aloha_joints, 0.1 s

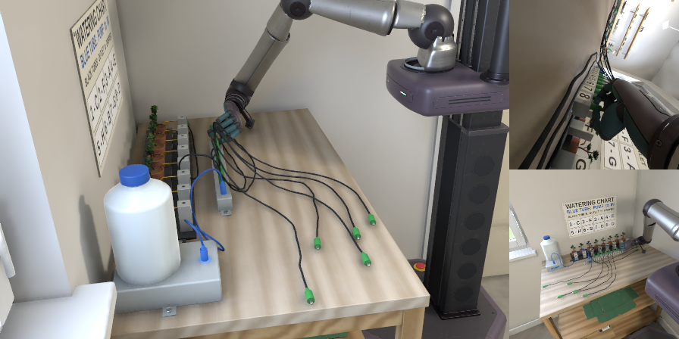R joints 13 77 -20 70 -84 -91 -40, 655 -40 904, 82 44 -37, -46 89 5, 0, tips 13 38 104, 18 60 108, 6 45 63, -10 43 56, -22 42 51. Torso joints 771. Base. Camera 682 1354 1493, -9 -89 -44, -99 13 -5
[0.235, 1.349, -0.350, 1.226, -1.462, -1.587, -0.691, 0.00, 0.013, 0.038, 0.104, 0.018, 0.060, 0.108, 0.006, 0.045, 0.063, -0.010, 0.043, 0.056, -0.022, 0.042, 0.051, 0.771, 0.000, 0.000, 0.000]

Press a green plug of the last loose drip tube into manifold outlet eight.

[0.227, 1.339, -0.350, 1.249, -1.460, -1.573, -0.705, 0.00, 0.019, 0.055, 0.093, 0.023, 0.039, 0.095, 0.006, 0.045, 0.062, -0.010, 0.043, 0.056, -0.022, 0.042, 0.051, 0.771, 0.000, 0.000, 0.000]
